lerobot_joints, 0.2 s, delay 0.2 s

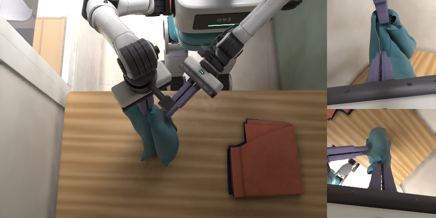R joints 145 29 -113 56 -56 116 -3, 474 -274 443, 11 0 -99, 48 -88 5, 3. L joints 163 -8 -131 106 10 -13 -27, 468 -213 365, 61 -71 -34, -78 -60 -16, 3. Torso joints 267. Base. Camera 673 -240 1193, -25 2 -97, 6 100 0
{"right_j1.pos": 145.1, "right_j2.pos": 29.1, "right_j3.pos": -113.2, "right_j4.pos": 56.3, "right_j5.pos": -56.2, "right_j6.pos": 115.6, "right_j7.pos": -2.6, "right_grip.pos": 3, "left_j1.pos": 163.0, "left_j2.pos": -8.1, "left_j3.pos": -131.0, "left_j4.pos": 105.6, "left_j5.pos": 10.3, "left_j6.pos": -13.3, "left_j7.pos": -27.3, "left_grip.pos": 3, "t1.pos": 266.7, "forward.pos": 0.0, "left.pos": 0.0, "turn_left.pos": 0.0}

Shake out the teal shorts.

{"right_j1.pos": 145.1, "right_j2.pos": 29.1, "right_j3.pos": -113.1, "right_j4.pos": 56.3, "right_j5.pos": -56.2, "right_j6.pos": 115.6, "right_j7.pos": -2.5, "right_grip.pos": 2, "left_j1.pos": 163.1, "left_j2.pos": -8.1, "left_j3.pos": -131.0, "left_j4.pos": 105.6, "left_j5.pos": 10.3, "left_j6.pos": -13.3, "left_j7.pos": -27.3, "left_grip.pos": 2, "t1.pos": 266.7, "forward.pos": 0.0, "left.pos": 0.0, "turn_left.pos": 0.0}
